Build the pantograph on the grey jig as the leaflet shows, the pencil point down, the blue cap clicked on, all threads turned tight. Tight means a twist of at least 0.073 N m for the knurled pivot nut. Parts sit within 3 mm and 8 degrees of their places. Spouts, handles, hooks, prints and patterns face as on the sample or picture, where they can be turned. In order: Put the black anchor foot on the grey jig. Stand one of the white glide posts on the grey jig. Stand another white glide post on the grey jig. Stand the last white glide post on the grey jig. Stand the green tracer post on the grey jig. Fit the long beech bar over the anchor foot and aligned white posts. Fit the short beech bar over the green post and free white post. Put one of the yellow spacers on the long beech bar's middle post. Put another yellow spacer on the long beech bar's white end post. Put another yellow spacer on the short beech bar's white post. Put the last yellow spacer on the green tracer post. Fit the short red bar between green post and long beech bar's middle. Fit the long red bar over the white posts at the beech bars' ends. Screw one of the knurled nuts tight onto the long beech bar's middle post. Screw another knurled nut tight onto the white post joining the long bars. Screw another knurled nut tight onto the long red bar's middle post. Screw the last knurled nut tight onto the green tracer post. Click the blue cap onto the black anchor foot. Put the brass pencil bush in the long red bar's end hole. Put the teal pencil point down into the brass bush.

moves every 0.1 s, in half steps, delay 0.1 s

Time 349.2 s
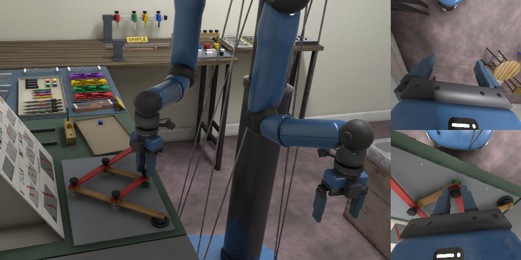C527 R476687541500600500583500445030e500633617 L601669475500600500597500524094e558633539

R500500500500392500500
R499500502500392500500
R500500500500390500500
R500500500500390500500
R500500500500392500500
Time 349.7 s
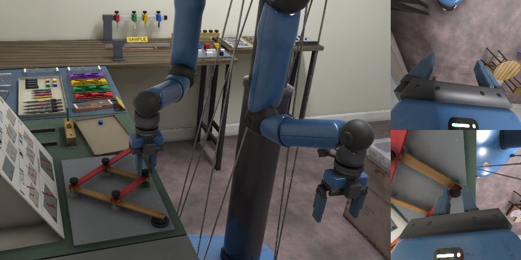C527 R476687541500600500589500545030e500633617 L601669475500600500597500524094e558633539

R500500500500392500500
R500498500500392500500
R500498500500392500500
R500500500500392500500
R500500500500392500500
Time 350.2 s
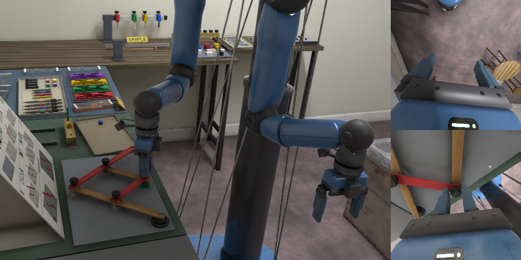C527 R476687541500600500506500600030e500633617 L601669475500600500597500524094e558633539

R500500500500392500500
R500500500500392500500
R500500500500392500500
R500498500500416500500
R500498500500460500500
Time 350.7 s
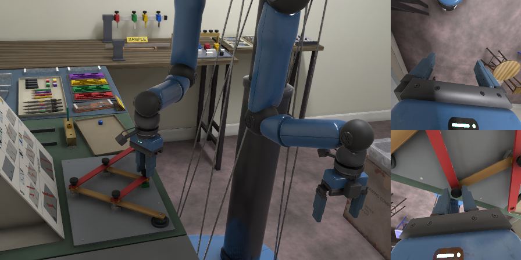C527 R476687541500600500418500558030e500633617 L601669475500600500597500524094e558633539

hold
hold
R500500500500548500483
R499500502500594500500
R499500502500606500500
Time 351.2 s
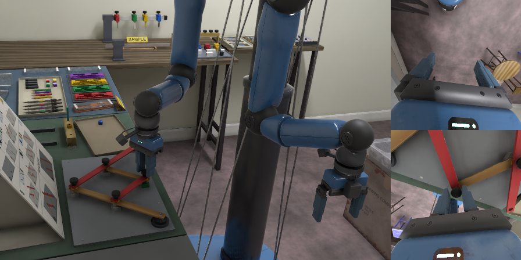C527 R476687541500600500428500570030e500633617 L601669475500600500597500524094e558633539

R502500501500608500500
R502500501499608502500
R502500501500608500500
R500500500500610500500
R500500500500610500500
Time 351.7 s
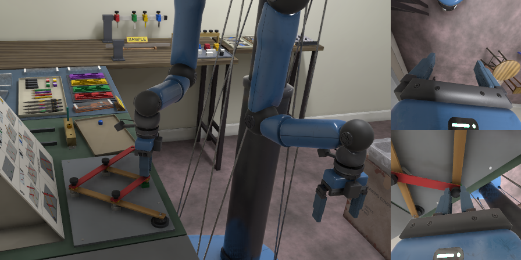C527 R476687541500600500524500597023e500633617 L601669475500600500597500524094e558633539

R502500501500608500500
R502500501500608500500
R502500501498608499500
R502500501498608499500
R502500501501608498500
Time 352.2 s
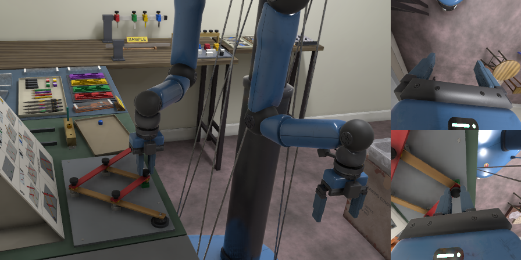C527 R476687541499600500596501528023e500633617 L601669475500600500597500524094e558633539

R500500500501608498500
R502500501499608497500
R502500501498608499500
R502500501500608500500
R503500499501608498500
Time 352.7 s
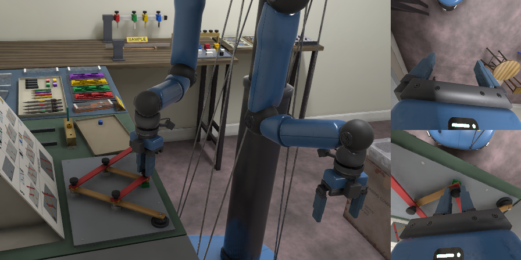C527 R475687541499600500572501431023e500633617 L601669475500600500597500524094e558633539

R501500498499608497500
R500500500498608499500
R502500501498610499500
R503500499500610500500
R501500498500608500500
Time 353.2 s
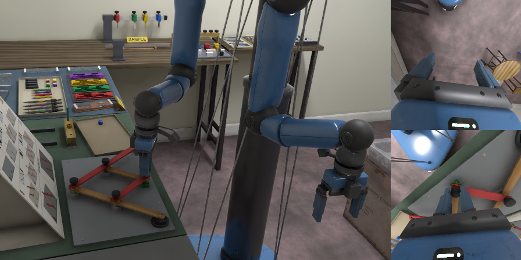C527 R476687541500600500476500403023e500633617 L601669475500600500597500524094e558633539

R500500500498608499500
R500500500498608499500
R500500500500608500500
R501500498500608500500
R500500500500602500500
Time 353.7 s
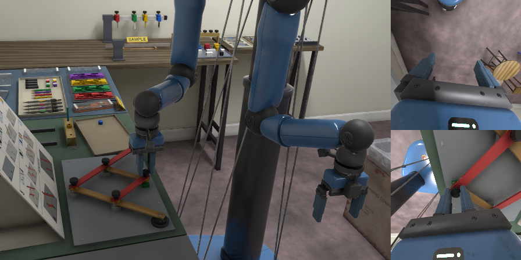C527 R476687541500600500404500472023e500633617 L601669475500600500597500524094e558633539

R500500500500562500500
R503500499500520500500
R503500499500504500500
hold
R500500500500500500510
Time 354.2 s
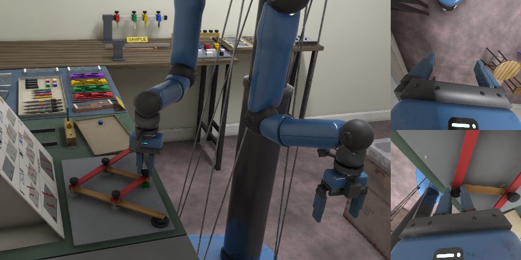C527 R476687541500600500401500510023e500633617 L601669475500600500597500524094e558633539

R500500500500500500507
hold
hold
R500500500498492499500
R500500500500456500500
R500500500500416500500
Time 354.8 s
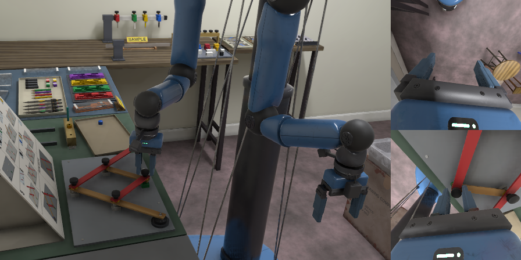C527 R476687541500600500400500503030e500633617 L601669475500600500597500524094e558633539

R500500500500400500500
R502500501500396500500
R502498501500396500500
R500498500500396500500
R500500500502396501500
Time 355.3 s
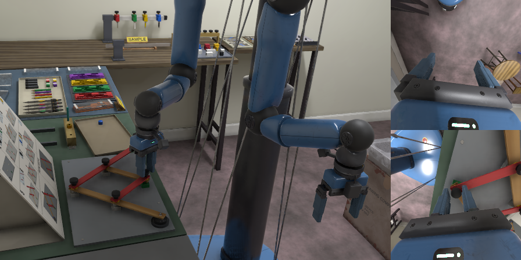C527 R476687541500600500441499419030e500633618 L601669475500600500597500524094e558633539

R500500500502398501500
R500500500501398498500
R500500500501396498500
R500500500500396500500
R500500500500404500500
